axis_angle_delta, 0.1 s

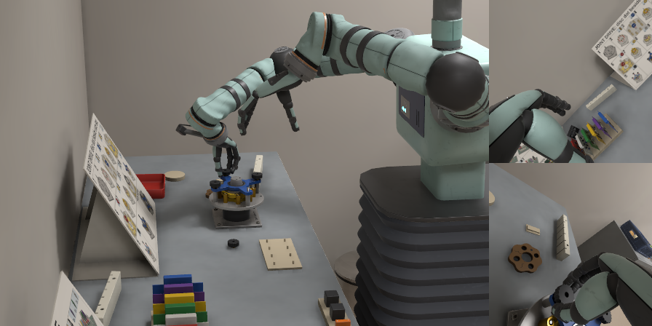R 472 -312 115, 0 0 -100, -69 -73 0, 25, tips 13 20 105, 17 58 105, 4 58 105. L 437 240 404, 0 0 -100, -100 0 0, 81, tips 13 10 103, 18 -89 104, 3 -90 105. Base. Camera 646 1688 859, -11 -94 -34, -99 11 0

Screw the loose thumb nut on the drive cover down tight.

right position: 0.0 0.0 0.0; rotation: -0.01 0.00 -1.00 8.6; gripper: 1.0; thumb: 0.2 1.6 -0.5; index: 0.0 -0.9 -0.2; middle: 0.0 -0.4 -0.1
left position: 0.0 0.0 0.0
base: 0.0 0.0 0.0
